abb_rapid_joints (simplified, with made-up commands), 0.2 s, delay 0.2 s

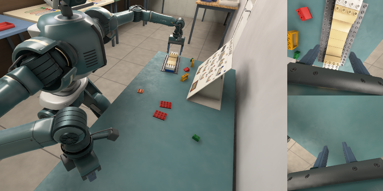R joints 118 105 -109 130 -90 101 -24, 270 -421 151, 0 0 -100, 77 -64 0, 39. L joints 91 72 -98 69 -87 83 -95, 464 551 94, 0 0 -100, -100 4 0, 82. Torso joints 323. Base. Camera 445 -595 632, -12 74 -66, 98 21 5
T_ROB_R: MoveAbsJ [117.8,105.5,-108.6,130.4,-90.2,100.8,-23.8], v10, fine, tool0;
T_ROB_R: g_MoveTo 38.9;
T_ROB_L: MoveAbsJ [90.5,71.6,-97.9,69.3,-87.4,83.2,-94.6], v10, fine, tool0;
T_ROB_L: g_MoveTo 81.6;
Set_torso [323.3];
Set_base [0.0,0.0,0.0];

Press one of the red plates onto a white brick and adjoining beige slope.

T_ROB_R: MoveAbsJ [117.7,105.6,-108.7,130.5,-90.3,100.7,-23.9], v10, fine, tool0;
T_ROB_L: MoveAbsJ [91.4,70.5,-98.2,87.1,-89.3,83.2,-75.1], v400, fine, tool0;
Set_base [-0.1,0.0,0.0];
